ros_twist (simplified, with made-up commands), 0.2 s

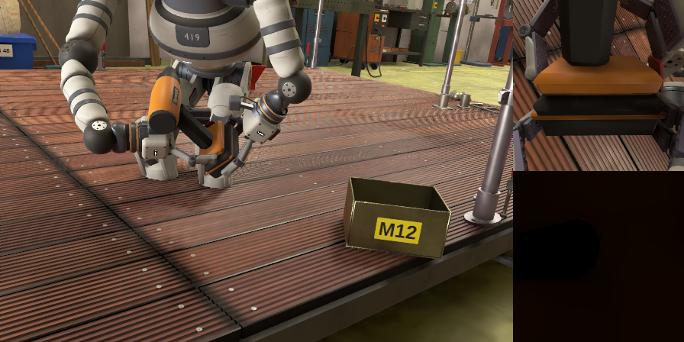R 386 141 225, -41 91 2, 75 35 -56, 108. L 359 171 182, -21 -62 -76, -87 -24 43, 112. Camera 1411 398 502, -94 -14 -31, -17 98 9

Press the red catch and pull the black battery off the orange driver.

right_twist: {linear: {x: 0.000, y: 0.000, z: 0.000}, angular: {x: 0.00, y: 0.00, z: 0.00}}
right_gripper: {position: 0.093}
left_twist: {linear: {x: -0.017, y: 0.031, z: -0.015}, angular: {x: 0.16, y: 0.06, z: -0.04}}
left_gripper: {position: 0.102}
